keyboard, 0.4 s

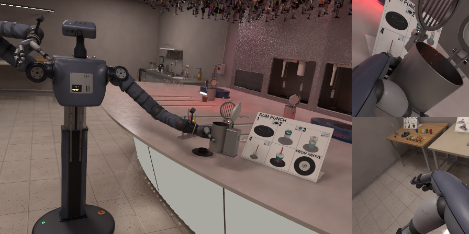R -575 97 1198, 70 56 -43, -56 7 -82, 96, tips 15 -12 123, 21 106 124, 4 106 125, -13 107 122, -28 104 102. L 276 427 1402, 67 31 -68, -72 5 -69, 80, tips 18 8 124, 20 -87 125, 3 -88 126, -13 -89 122, -29 -88 110. Base. Camera 584, 2 23 97, 100 -10 0

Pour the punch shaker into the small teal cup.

L> d9 f59 w9 q1 l1 x15
